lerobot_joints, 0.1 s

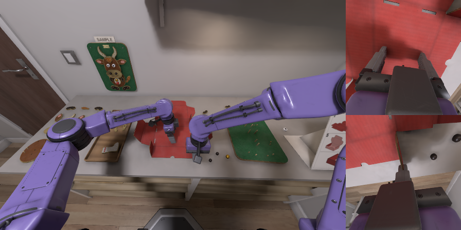R joints 149 7 29 122 -13 -49 59, 369 -103 37, -12 0 -99, -3 -100 0, 0. L joints 89 22 85 86 -59 -88 -3, 518 -3 17, 0 -21 -98, -100 3 0, 82. Torso joints 645. Base. Head 0 45. Camera 129 0 563, 71 0 -71, 0 -100 0
{"right_j1.pos": 148.7, "right_j2.pos": 6.8, "right_j3.pos": 29.2, "right_j4.pos": 122.1, "right_j5.pos": -12.9, "right_j6.pos": -49.3, "right_j7.pos": 59.0, "right_grip.pos": 0, "left_j1.pos": 89.1, "left_j2.pos": 22.0, "left_j3.pos": 84.9, "left_j4.pos": 86.3, "left_j5.pos": -59.2, "left_j6.pos": -87.9, "left_j7.pos": -2.5, "left_grip.pos": 88, "t1.pos": 644.5, "forward.pos": 0.0, "left.pos": 0.0, "turn_left.pos": 0.0, "pan.pos": 0.0, "tilt.pos": 45.1}

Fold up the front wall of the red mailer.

{"right_j1.pos": 147.1, "right_j2.pos": 8.9, "right_j3.pos": 29.6, "right_j4.pos": 117.9, "right_j5.pos": -9.0, "right_j6.pos": -56.6, "right_j7.pos": 58.1, "right_grip.pos": 0, "left_j1.pos": 88.3, "left_j2.pos": 21.9, "left_j3.pos": 84.5, "left_j4.pos": 86.1, "left_j5.pos": -60.2, "left_j6.pos": -87.1, "left_j7.pos": -2.7, "left_grip.pos": 88, "t1.pos": 643.7, "forward.pos": -0.1, "left.pos": 0.0, "turn_left.pos": 0.0, "pan.pos": 0.0, "tilt.pos": 45.0}
